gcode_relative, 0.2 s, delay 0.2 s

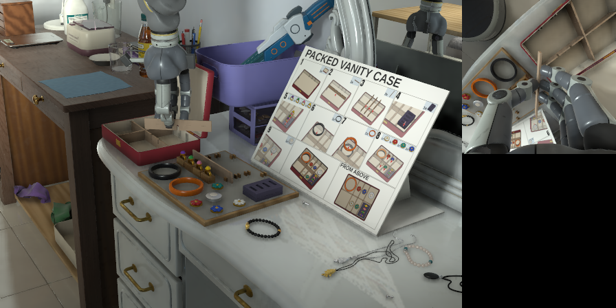R 572 291 114, 7 6 -100, 54 84 8, 0, tips 0 -12 175, 30 10 178, 0 9 178, -30 9 178. Camera 101 -1038 613, 39 83 -39, 91 -42 2

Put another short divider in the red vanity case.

G91 G1 X-9.1 Y28.3 Z1.7 A0.5 B-1.4 C11.3 S0.0
